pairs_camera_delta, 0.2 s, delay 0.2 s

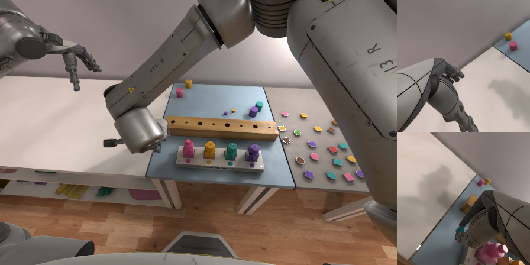R -141 46 554, -1 64 77, -3 -77 64, 4, tips 16 34 134, 17 61 135, 7 47 76, -11 43 68. L -395 -197 558, 0 64 77, -7 77 -64, 104, tips 9 10 133, 25 -112 135, 6 -113 135, -11 -113 131. Base. Camera 539, 0 -64 -77

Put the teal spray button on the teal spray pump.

R: position x=+86 y=-29 z=-38 rotation rx=-0.2 ry=+0.1 rz=-0.1 grip=-4 thumb thumb_x=+1 thumb_y=+11 thumb_z=-3 index index_x=+2 index_y=-11 index_z=-4 middle middle_x=+0 middle_y=+0 middle_z=-3 ring ring_x=+0 ring_y=+0 ring_z=-4 | L: position x=+1 y=+0 z=+0 rotation rx=+0.0 ry=-0.1 rz=+0.0 | base forward=+0 left=+0 turn_left=+0.0
